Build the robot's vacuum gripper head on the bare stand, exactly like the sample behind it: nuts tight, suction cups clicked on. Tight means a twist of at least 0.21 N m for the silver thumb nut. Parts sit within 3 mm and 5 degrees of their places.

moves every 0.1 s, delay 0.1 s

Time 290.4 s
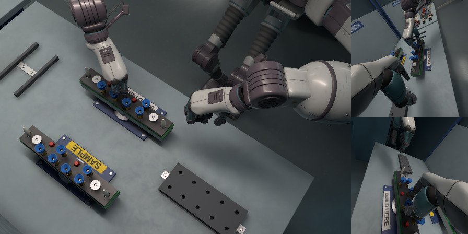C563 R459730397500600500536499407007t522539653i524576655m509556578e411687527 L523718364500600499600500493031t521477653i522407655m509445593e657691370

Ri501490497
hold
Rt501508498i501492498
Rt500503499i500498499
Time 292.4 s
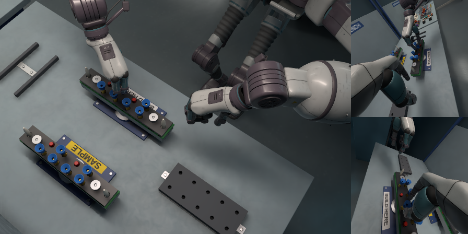C563 R459726398499600500536500407014t522534653i523581655m509555593e411686527 L523718363500600499600500493031t521477653i522407655m509445593e657691370

R500496500t500510500i501494500
R500500500t499500500i500497499
R500502500t500503499i501493498m500500499
R500506500t500501500i500498500m499500500
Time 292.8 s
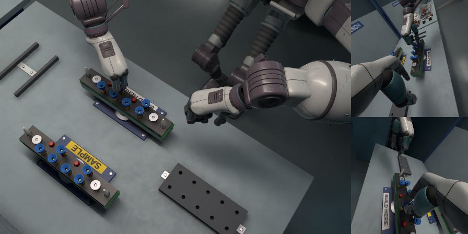C563 R459725398499600500536500407002t521542653i524573655m509555593e411685527 L523718363500600499600500493031t521477653i522407655m509445593e657691370

R500508500t500501500i500501500
R500509500t500504499i500499499m500500499e500501500
R499511500t500508498i501493498m501500496e500501500
R499513501t500506499i501494499e499504501
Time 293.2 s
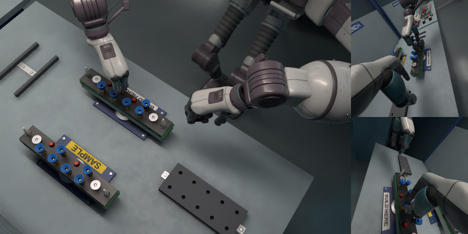C563 R460727397500600500536500407000t522544653i524571654m508555592e411686527 L523718364500600499600500493031t521477653i522407655m509445593e657691370

R498514501i501495499m500500496e499505501
R498516501t501504499m500500496e499504501
R498515500
R498509500t501500499i500500499m500499500
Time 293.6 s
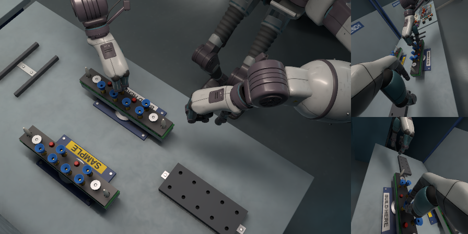C563 R460727398500600498536499407000t521545653i525570654m509555586e411686527 L523718364500600499600500493031t521477653i522407655m509445593e657691370

R497503500t500492500i498509500m500499504
R498498501t500487501i498514501m500500507
R499495501t500487501i498515501 L499500500
R500493500
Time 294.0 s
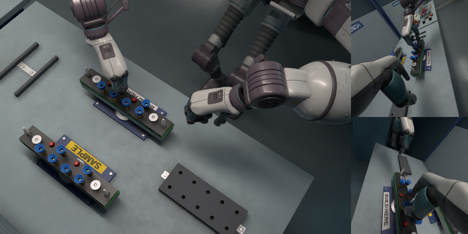C563 R459726398500600500536500407011t521536653i523580655m509554591e411686527 L522718363500600499600500493031t521477653i522407655m509445593e657691370

Rt500497500i500503500
hold
R500502500
R500506500
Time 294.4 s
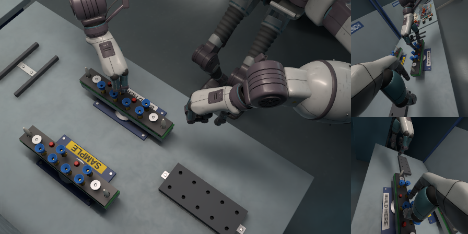C563 R459725398500600500536500407019t521531653i523586655m509555593e411685527 L523718364500600499600500493031t521477653i522407655m509445593e657691370

R500510500
R500512500
R500511500t500503500i500498500e499503503
R500508500t500507500i500495500e500499501
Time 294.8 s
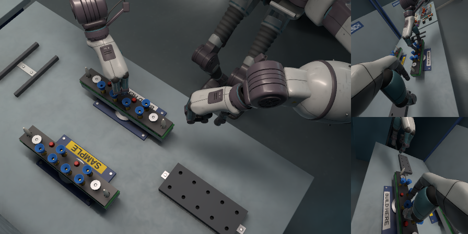C563 R459729398500600500536501407019t521531653i523586655m509555593e411686527 L522718364500600499600500493031t521477653i522407655m509445593e657691370

Ri501492500
Rt500505500i500495500
R500501500500501500500t500504500i501495500
Rt500501500i500499500
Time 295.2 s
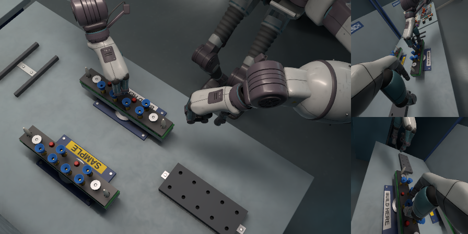C563 R459730398500600500536501407010t521537653i523579655m509555593e411686527 L523718364500600499600500493031t521477653i522407655m509445593e657691370

R500500500500500500500t500504499i500495499m500500499
Rt501507498i501492498m500499496
Rt501509497i502491497
R500499500m500500496
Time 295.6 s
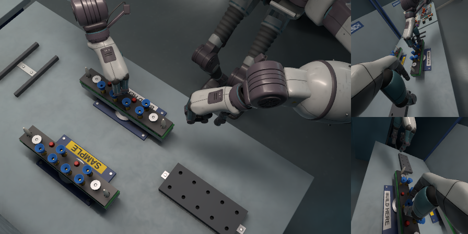C563 R459730398500600500536501407008t521538653i523578655m509554591e411686527 L522718364500600499600500493031t521477653i522407655m509445593e657691370

R500497500t500510498i501490498m500500496
R500496500t501509498m500500496
R500496500i501492498m500500496
Rm500500496
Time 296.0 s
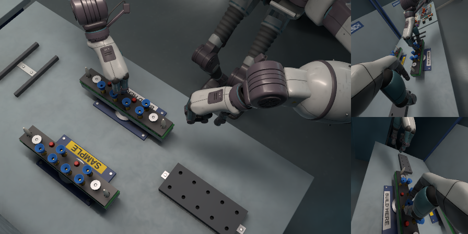C563 R459729398500600500536500407005t521540653i523577655m509554586e411686527 L523718364500600499600500493031t521477653i522407655m509445593e657691370

Rm500500496
Rm500500496
hold
Rm500501498
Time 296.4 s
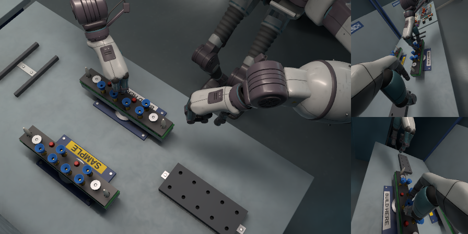C563 R459729398500600500536501407007t521539653i524577655m509554581e411686527 L522718364500600499600500493031t521477653i522407655m509445593e657691370

R500497500
R500494500
R500492500
R500493500
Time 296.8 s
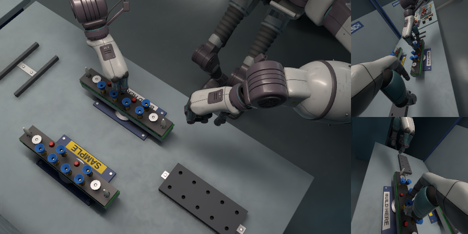C563 R459727398499600500536501407007t521539653i524577655m509555579e411685527 L522718364500600499600500493031t521477653i522407655m509445593e657691370

R500495500
hold
hold
hold
R500502501
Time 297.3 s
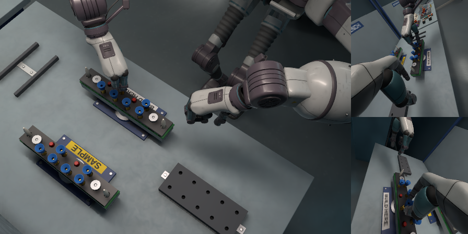C563 R459725398499600500536500407007t521539653i524577655m509555579e411685527 L522718364500600499600500493031t521477653i522407655m509445593e657691370

R501504502
R501505503
R501505502
R500506499
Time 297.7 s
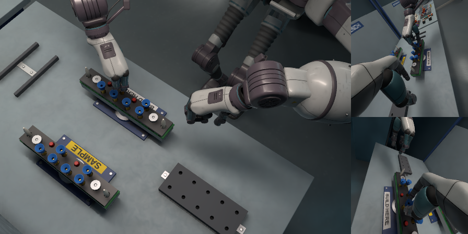C563 R460727398500600500536501407007t521539653i524577655m509555579e411685527 L522718364500600499600500493031t521477653i522407655m509445593e657691370

R499509496
R499509497
R499507499
R500504501
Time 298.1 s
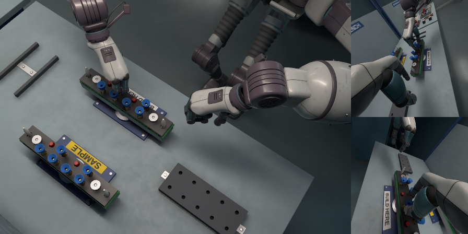C563 R459730397500600500536501407005t521540653i524576654m509555579e411687527 L522718363500600499600500493031t521477653i522407655m509445593e657691370

hold
hold
hold
Rt501507498i501493498
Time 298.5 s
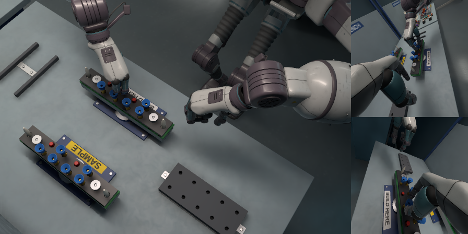C563 R459731398499600500536500407007t521539653i524577655m509555579e411687527 L523718364500600499600500493031t521477653i522407655m509445593e657691370

Rt500502500i500498500
Rt500499500i500501500
hold
Ri500501500
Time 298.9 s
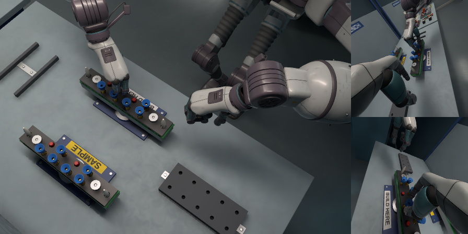C563 R459731398500600500536500407009t521538653i524578655m509555579e411687527 L523718364500600499600500493031t521477653i522407655m509445593e657691370

Rt500499500
Rt501497500i500503500
Rt500494500i499506500m500499504
Rm500500507
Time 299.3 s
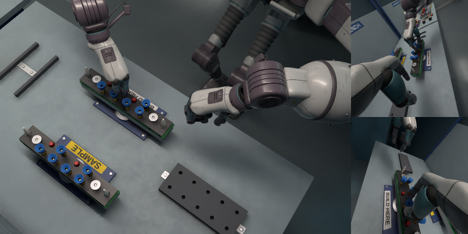C563 R459731398500600500536501407012t521536653i524580655m509555579e411687527 L523718364500600499600500493031t521477653i522407655m509445593e657691370

Rt500497500i499503500m500500507
Rm499500508
Rm500500503
R500499500m500500503
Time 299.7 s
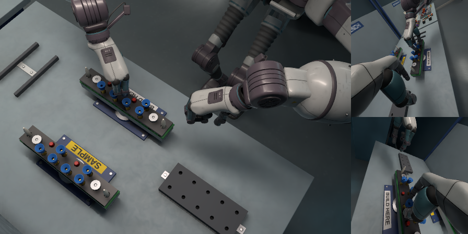C563 R459731398500600500536501407018t521532653i523585655m509554589e411687527 L522718364500600499600500493031t521477653i522407655m509445593e657691370

R500494500m500500503
R500489500t500502500i500498500m500500504e501493501
R499486500t500505500i500494500
R499486499t500508500i501491500
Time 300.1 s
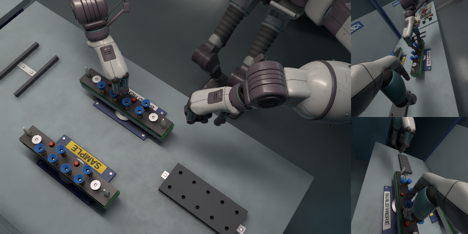C563 R459728398500600500536500407016t521532653i523584655m509554592e411686527 L522718364500600499600500493031t521477653i522407655m509445593e657691370

R500491499t500510500i501489500
Rt500510500i501494500
Rt500503500i500495500
R500502500t500503500i500497500
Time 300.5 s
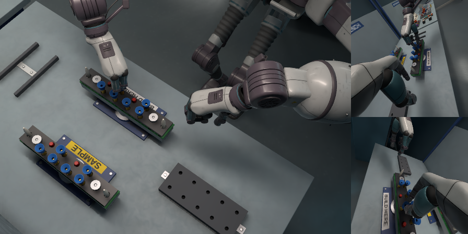C563 R459725397500600500536501407000t521543653i524574655m509555593e411685527 L523718364500600499600500493031t521477653i522407655m509445593e657691370

R500505500i501495499m500500499
R500508500t500501500i500499500m499500500
R500509500t500501500
R499510501
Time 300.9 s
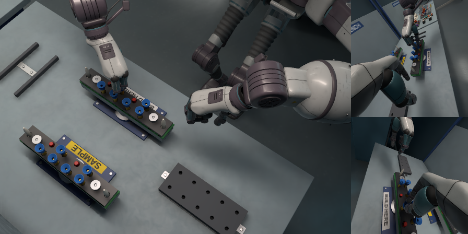C563 R459726397500600500536500407000t521544653i524570655m508555593e411685527 L523718364500600499600500493031t521477653i522407655m509445593e657691370

R499512501500500499500t500501500
R499514500
R499514500i500502500m501500500e499502500
Rt501498500i500504500
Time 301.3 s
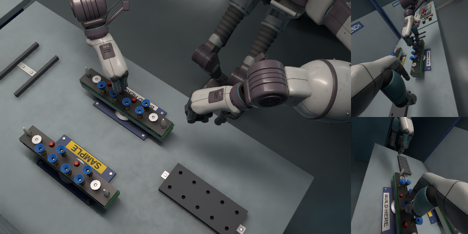C563 R459727397501600499536499407000t521545653i524570655m508554593e411687527 L523718364500600499600500493031t521477653i522407655m509445593e657691370

R499508500t501494500i499508500
R499501500t501489500i498513500
R500496500t501484501i498518501
R500493500t500485500i497520500
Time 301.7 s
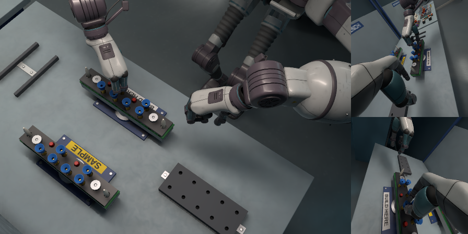C563 R459727398501600500536500407007t522539653i523578654m509555593e411686527 L522718364500600499600500493031t521477653i522407655m509445593e657691370

R500493500t499493500i499506500
R500496500t500499500i500498500
Rt500502500
R500501500
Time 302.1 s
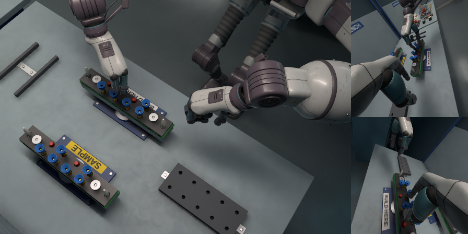C563 R459725398500600500536500407022t521529653i522588655m509555593e411685527 L523718364500600499600500493031t521477653i522407655m509445593e657691370

R500505500
R500510500
R500512500
R500512500i500499500e500501501 Le500501500
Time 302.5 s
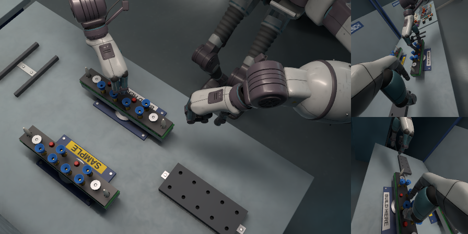C563 R459727398500600500536500407020t522530653i522586655m509555593e411686527 L523718364500600499600500493031t521477653i522407655m509445593e657691370

R500508500t500504500i501495500e500500500
R500504501t500507500i501492500
Rt500510500i501490500
R500500500500501500500t500502500i500498500
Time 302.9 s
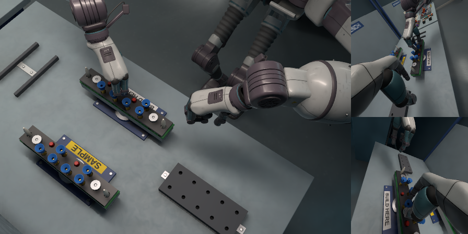C563 R459730398500600500536500407012t522535653i523580655m509555593e411687527 L523718363500600499600500493031t521477653i522407655m509445593e657691370

Rt500504499i500496499m500500497
R500500500500500501500t500506498i501492497m500499496
hold
R500500500500500500500t500508498i501491498m500500496
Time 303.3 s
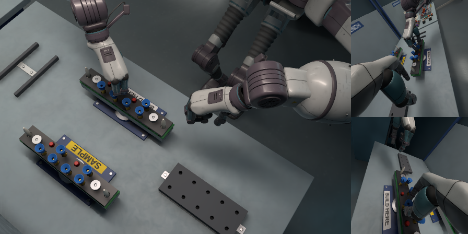C563 R459730398500600500535500406008t522538653i523578654m509554590e411687527 L522718364500600499600500493031t521477653i522407655m509445593e657691370

R500498500i501492498m500500496
R500497500t501508498m500500496
R500496500m500500496
R500495500
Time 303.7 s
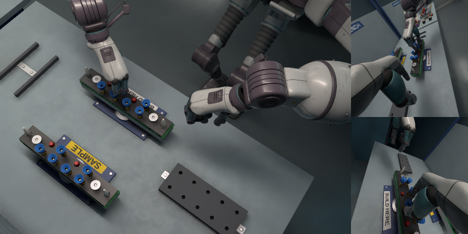C563 R459730398500600500535500406008t522538653i523578655m509554585e411687527 L522718364500600499600500493031t521477653i522407655m509445593e657691370

R500495500m500500496
hold
Rm500500497
hold
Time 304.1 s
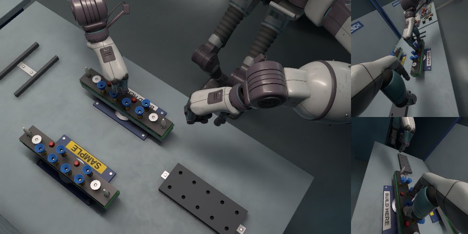C563 R459730397500600500535500406008t522537653i523578655m509554581e411687527 L522718363500600499600500493031t521477653i522407655m509445593e657691370

Rt500506499i501494499m500501499
R500497501t500502500i500498500
R500499501t500499500i500501500m500500501
hold
R500501500500501500500i500500499
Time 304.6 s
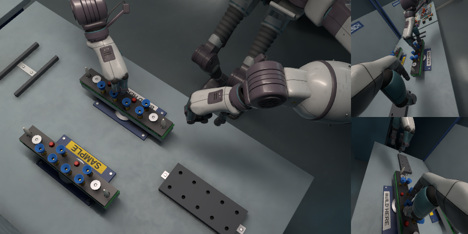C563 R459729398500600500535500406010t522537653i523579655m509555580e411687527 L522718364500600499600500493031t521477653i522407655m509445593e657691370

Rt500499500i500500499
Rt500497500i499503500
Rt500494500i499506500m500500503
Rt500495500m500500507
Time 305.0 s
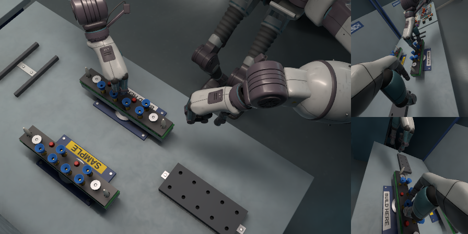C563 R459729398500600500534500406012t522535653i523580654m509554581e411687527 L522718364500600499600500493031t521477653i522407655m509445593e657691370

Rt500497500m500499509
R500499500m499500508
R500494501m499500503
R498489503t500498500i500502500m500500503
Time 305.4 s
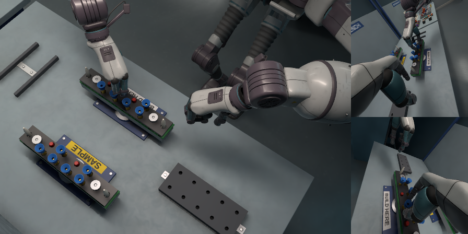C563 R459729398500600500534500406019t521530653i522586654m509554590e411687527 L522718364500600499600500493031t521477653i522407655m509445593e657691370

R491484510t500495500i499505500m500501502
R483483517t500493500i499507500e498495521
R475487525t500494500e497499529
R470493531e497503533
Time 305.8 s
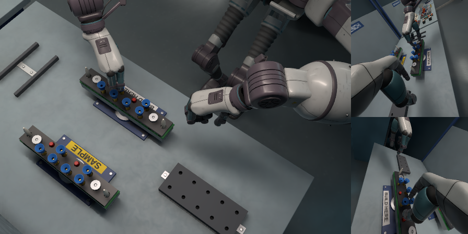C563 R456724401500600500534500406026t521527653i522590655m509554592e411685532 L523718363500600500600500493031t521477653i522407655m509445593e657691370

R467497534e497507538
R465496535e498508540
R464496536e500507538
R464496537e501507537
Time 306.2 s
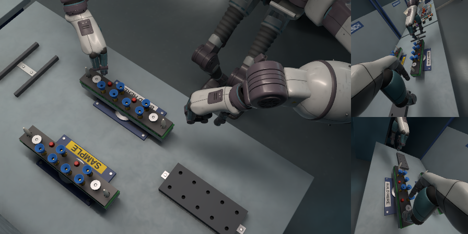C563 R442721415500600499534499406030t521523653i522593655m509555593e409687548 L522718364500600499600500493031t521477653i522407655m509445593e657691370

R465497537e502509536
R465495535e503506533
R467498533e504506530
R471497529e504504525
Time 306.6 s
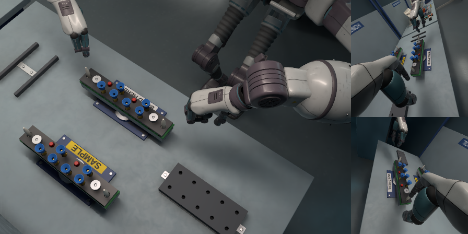C563 R427720430500600499534499406030t521523653i522593655m509555593e410691563 L523718364500600499600500493031t521477653i522407655m509445593e657691370

R479499521e503504517
R487497513
R494499506
hold
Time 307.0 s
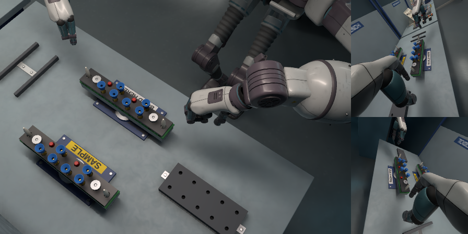C563 R418719440500600499534499406031t521523653i522593655m509555593e411692572 L522718364500600499600500493031t521477653i522407655m509445593e657691370

hold
hold
hold
hold
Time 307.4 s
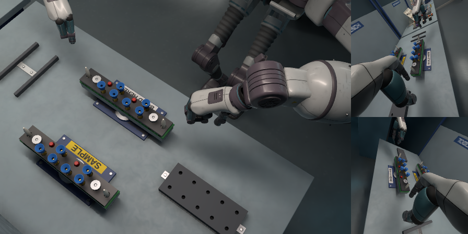C563 R418719440500600500534500406031t521523653i522593655m509555593e411692572 L523718364500600499600500493031t521477653i522407655m509445593e657691370

hold
hold
hold
hold
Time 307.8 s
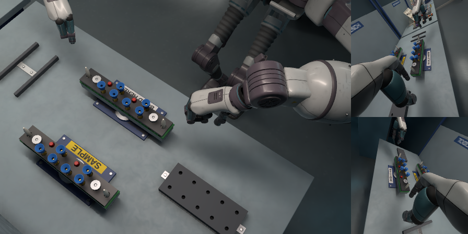C563 R418719440500600500534500406031t521523653i522593655m509555593e411692572 L522718364500600499600500493031t521477653i522407655m509445593e657691370

hold
hold
hold
hold
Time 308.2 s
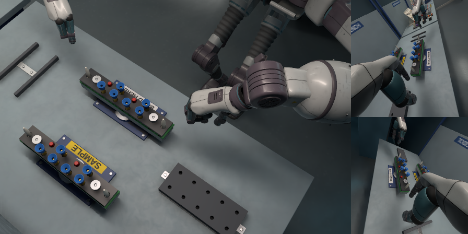C563 R418719440500600500534500406031t521523653i522593655m509555593e411692572 L522718364500600499600500493031t521477653i522407655m509445593e657691370

done
